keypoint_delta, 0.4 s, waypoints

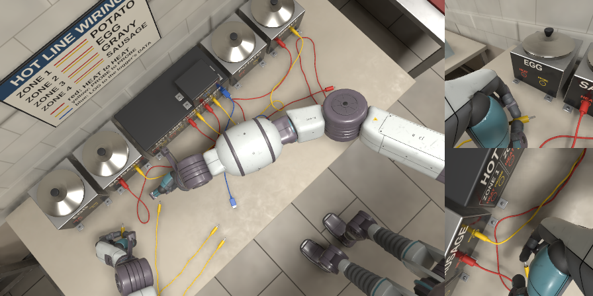R -238 1175 54, -74 45 -50, 28 88 37, 14, tips 24 34 133, 26 83 135, 9 54 93. L -342 1163 -80, 10 91 40, 98 -15 10, 0, tips 25 -45 133, 28 -70 136, 9 -55 84. Base. Camera 1260, -2 98 17, 100 2 0

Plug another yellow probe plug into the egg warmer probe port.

R500500500501504502499496498t500500500i500500500m500500500 L469520511482493519489498503t501488495i502511494m500500499 B500500500
